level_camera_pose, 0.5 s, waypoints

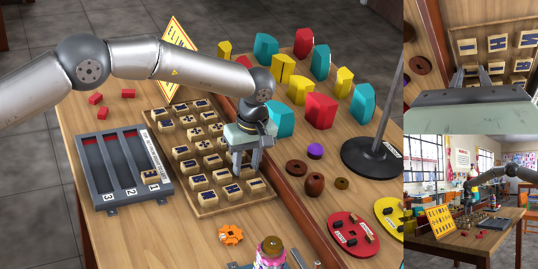R 144 834 942, 0 100 0, -94 0 -34, 35. Base. Camera 1643, 3 62 78, 100 -5 0
R536708485500600500406500466035 B500500500

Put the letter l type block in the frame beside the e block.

R531697485501600500419501441026
